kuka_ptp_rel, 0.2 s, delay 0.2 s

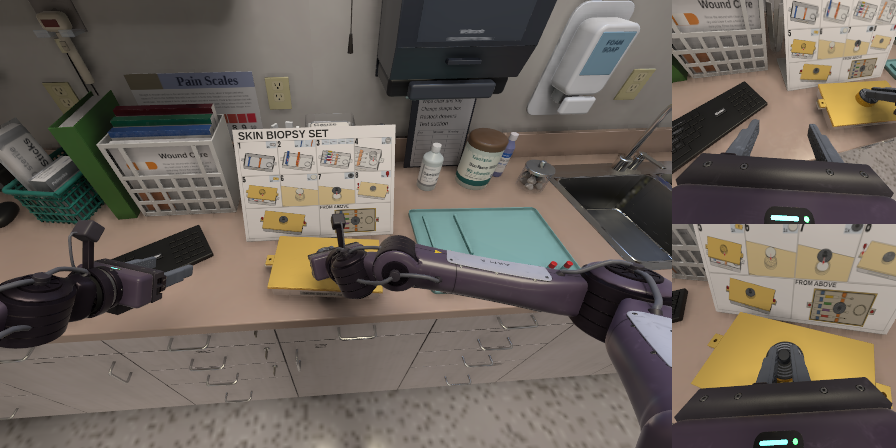R joints 60 35 -85 107 -27 -57 -79, 563 -4 83, 74 22 -64, 29 -96 0, 16. L joints 5 117 -33 137 -4 -16 -76, 467 297 179, 73 -22 -64, -28 -96 0, 69. Torso joints 822. Base. Head -3 46. Camera 136 -2 624, 69 -4 -72, -5 -100 0

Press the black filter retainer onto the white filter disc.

R: PTP_REL {A1 -0.01, A2 -0.06, A3 0.02, A4 -0.07, A5 -0.03, A6 0.00, A7 0.00}
R: GRIP(30.4)
L: PTP_REL {A1 -0.03, A2 -0.04, A3 0.01, A4 -0.07, A5 0.00, A6 0.05, A7 -0.02}
